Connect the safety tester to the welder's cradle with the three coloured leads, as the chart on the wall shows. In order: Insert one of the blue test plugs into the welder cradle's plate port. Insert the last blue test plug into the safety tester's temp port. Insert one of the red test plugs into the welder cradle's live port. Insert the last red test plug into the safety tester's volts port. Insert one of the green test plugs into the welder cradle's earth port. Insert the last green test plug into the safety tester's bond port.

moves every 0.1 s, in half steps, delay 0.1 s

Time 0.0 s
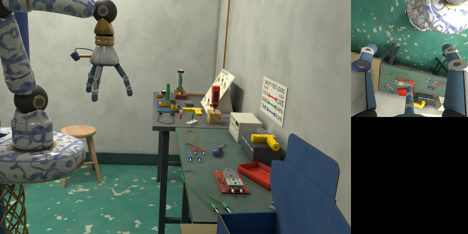C514 R446557539501600499519501598142t500418647i571541647m429541647e364492541

hold
B502502500
B506508500
B511516500
B517523500
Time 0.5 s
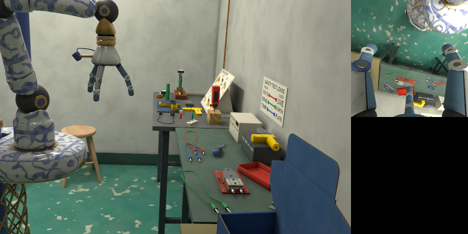C514 R449557542501600499519500598142t500418647i571541647m429541647e367493544

B522530500
B526536500
B530542501
B534546501
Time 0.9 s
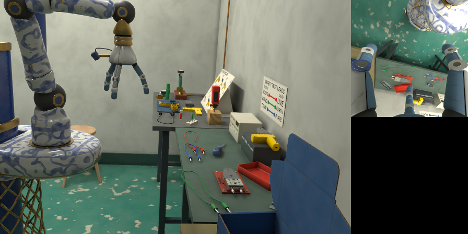C514 R463557556501600499519500598142t500418647i571541647m429541647e381493558

B537550500
B539552500
B539554501
B539554501
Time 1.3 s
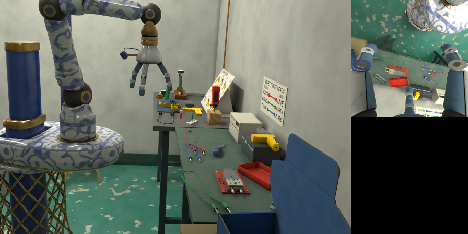C514 R481557573501600499519501598142t500418647i571541647m429541647e397493572

B539553500
B538551500
B535548500
B532544500
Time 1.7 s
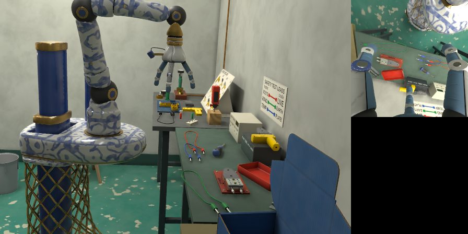C514 R505557595501600499519501598142t500418647i571541647m429541647e423492597

B529539500
B525534501
B520527501
B514520500
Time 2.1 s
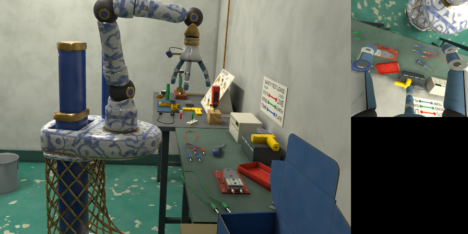C514 R519557609500600499518501598142t500418647i571541647m429541647e437492610

B509512500
hold
hold
hold
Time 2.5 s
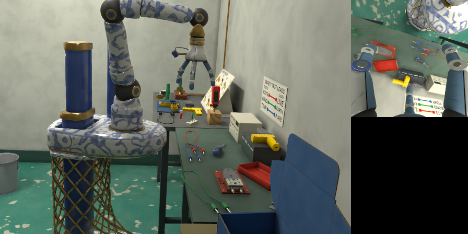C514 R522557611501600499518501598142t500418647i571541647m429541647e440492612

hold
hold
hold
R500500500500502500500t500503500i498499500m502499500
R500500503500506500500t500508500i493496500m507496500
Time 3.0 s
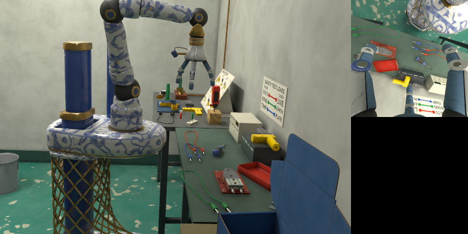C514 R521557611501600499518501598142t500418647i571541647m429541647e440492612

R501500506500510500500t500512500i490494500m510494500
R501500508500512500500t500510500i491495500m509495500
R502502510500516500500t500508500i491495500m509495500
R502506510500522500500t500506500i491495500m509495500
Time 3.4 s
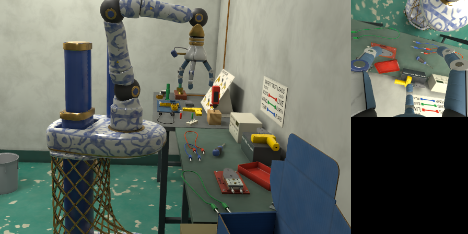C514 R522557612501600499527501596122t500431647i560534647m440534647e440492614

R503516513502524501500t500505500i491495500m509495500
R501528514502522501500t500506500i491495500m509495500
R500540513500522500500t500507500i491495500m509495500
R501548511500524500500t500507500i491494500m509495500
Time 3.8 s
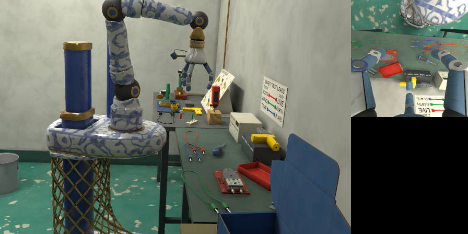C514 R522562615500600500543500590100t500439647i549528647m451528647e441491617

R501552511500524500500t500508500i490494500m510494500
R503556513500524500500t500508500i490494500m510494500
R503556513501524498500t500508500i490494500m510494500
R503554513501522498500t500508500i489494500m511494500
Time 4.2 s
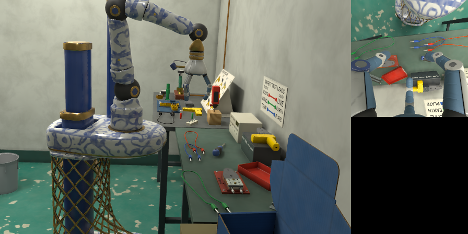C514 R523574618500600500559500581076t500449647i537521647m463522647e445489622

R501554511500522500500t500510500i495497500m505497500
R500554513500524500500t500512499i495497499m505497499
R501554514500524500500t500512499
R503554513500524500500t500504499i492496498m508495498
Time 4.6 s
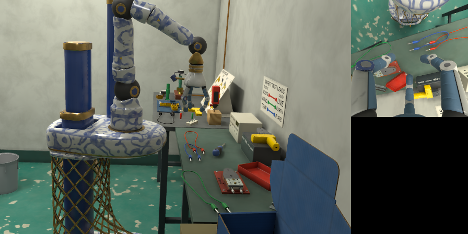C514 R523585620500600500571500570058t500459647i530517647m470517647e449488626

R503556513500524500500t500513496i480488492m521488492
R501556511498522499500t500503500i500500501m500500501
R501554511498522499500t500511498i492495497m508495497
R500554513501524498500t500497502i510506503m489506503
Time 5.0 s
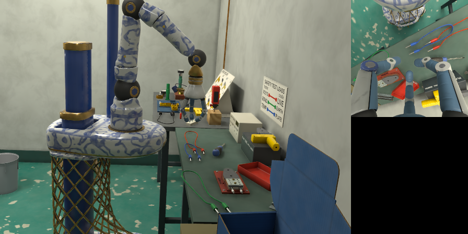C514 R523600624500600499584501555033t500471645i520511644m481511644e461488637

R503554513501524498500i508505502m492505502
R501554511500522500500e555512550
R501554511500522500500
R501554514500524500500
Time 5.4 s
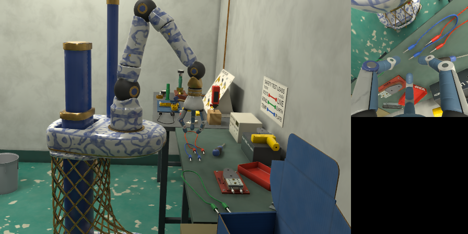C514 R524612626500600500592501539046t500469646i527516646m473516646e473491648

R501556511501522498500
R501554511501520498500
R501550508500516500500
R501544506500512500500
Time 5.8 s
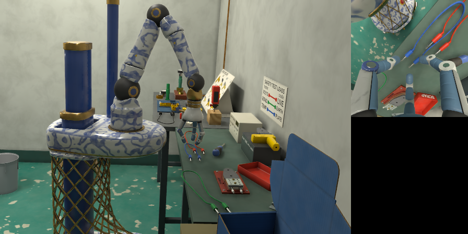C514 R524625629500600500597500523048t500469646i528516646m472516646e486496653

R500536503501508498500
R500528503
R499518502
R500510500500500500500
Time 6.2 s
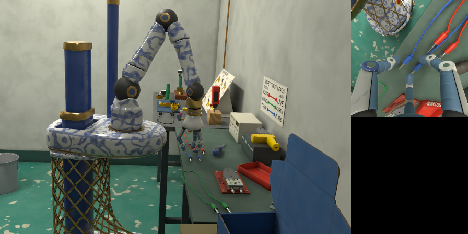C514 R524632630500600500598500518048t500469646i528516646m472516646e492499653

hold
R500500500
hold
hold
R502504501t500502500i498499500m502499500
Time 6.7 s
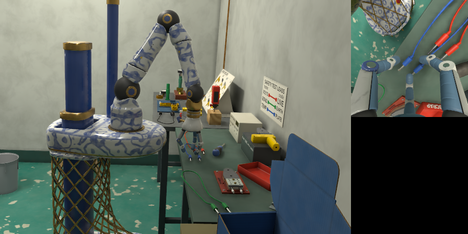C514 R524633630500600500598500518048t500469646i528516646m472516646e492499653

R503510503t500504500i496498500m504498500
R502518504t500504500
R502524504t500504500i496498500m504497500
R503522503t500504500i496498500m504497500
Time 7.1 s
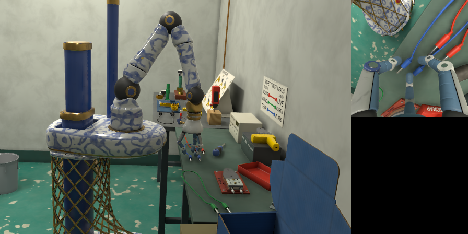C514 R525637631500600500598500518039t500473646i524514646m476514646e496501653

R502518501t500504500i496498500m504497500
R500512500t500504500i496497500m504498500
R500508500t500504500i496497500m504498500
Rt500504500i496497500m504498500
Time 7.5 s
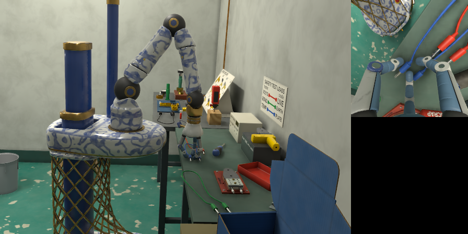C514 R525640631500600500598500518029t500478646i520511646m481511646e499503651

Rt500504500i496498500m504498500
Rt500504500i496498500m504498500
R499502502t500504500i496498500m504498500
Rt500504500i496498500m504498500
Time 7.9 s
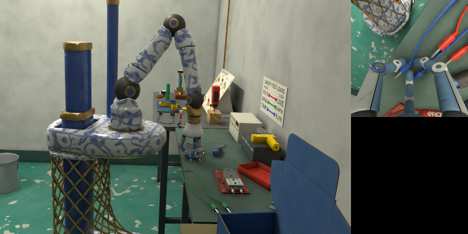C514 R525640631500600500598500518021t500482646i516509647m484509646e499503651

Rt500499500i496497500m504498500
Rt500501499i498498499m502499499
Rt500505498i494496497m505497497
Rt500509496i491495495m509495495
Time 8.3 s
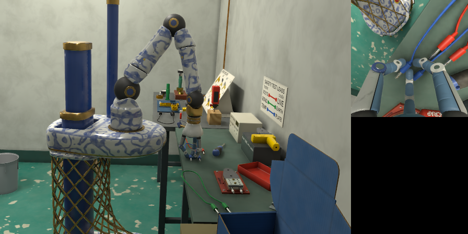C514 R525640631500600500598500518017t500483646i513508646m486508646e499503651

Rt500510496i491495495m509494495
Rt500510496i489493494m511493494
R500494500t500511495i488492493m512492493
R500486500t500511495m512492493
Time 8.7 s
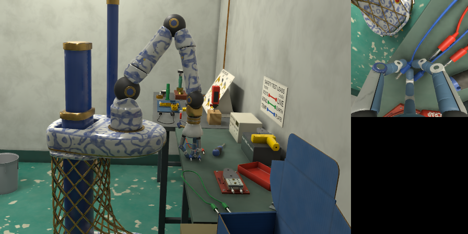C514 R525640631500600500598500518012t500485646i510507645m488508645e499503652

R502474501m512492493
R503464503500496500500i489493493e466484519
R508452506500490500500
R514446511500482500500
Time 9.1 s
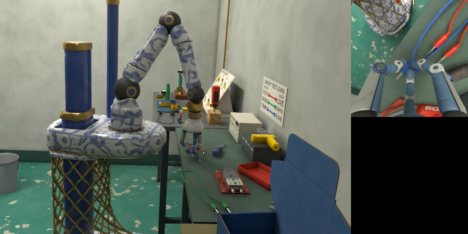C514 R526632632500600500598500522011t500485646i510507645m489508645e491499655

R524450518500472500500
R534460525499464502500
R543470533499458502500
R548480537500452500500
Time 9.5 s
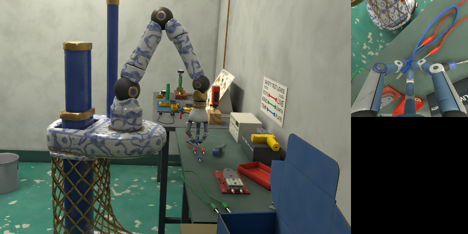C514 R533622637500600499588501547011t500485646i510507645m489508645e485497656

R548488537501450498500
R549492538501450498500
R549494538502452501500e523514516
R551498539502452501500
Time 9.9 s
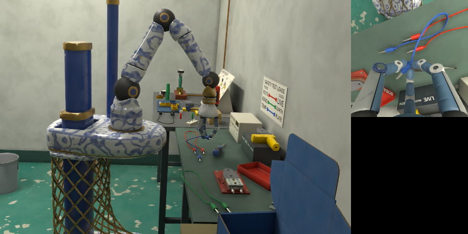C514 R544620645499600499564501576011t500485646i510507645m489508645e489499659

R549502541501450498500
R549504538501452498500
R548508537501452498500
R549514538501452498500
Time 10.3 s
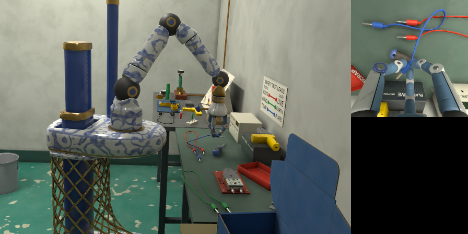C514 R555621654499600499531501595011t500485646i510507645m489508645e496504661

R547520534501452498500
R546526530503452500500
R541528523503458500500e536532506
R535528514501466498500
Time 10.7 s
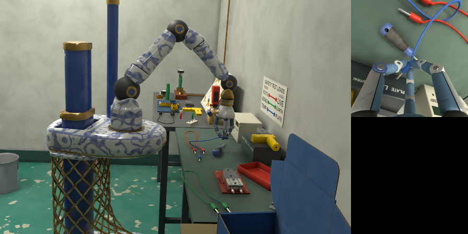C514 R564626661499600500499500600011t500485646i510507645m489508645e503509662

R528526507501474498500
R520520504501484498500
R514512501501492498500
R507508501
